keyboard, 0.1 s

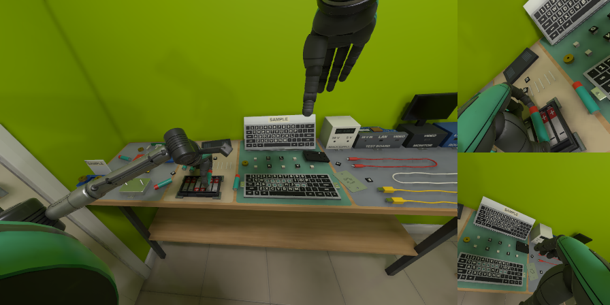R 140 111 296, 0 100 0, 45 0 89, 96, tips 15 -12 123, 21 106 124, 4 106 125, -13 107 122, -28 104 102. L -106 397 401, -1 100 -2, -8 -2 -100, 40, tips 15 -9 125, 15 -84 125, 6 -45 62, -10 -43 56, -22 -42 51. Base. Camera 449, -5 60 80, 100 9 0

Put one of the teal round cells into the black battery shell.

L> a1 f6 x16
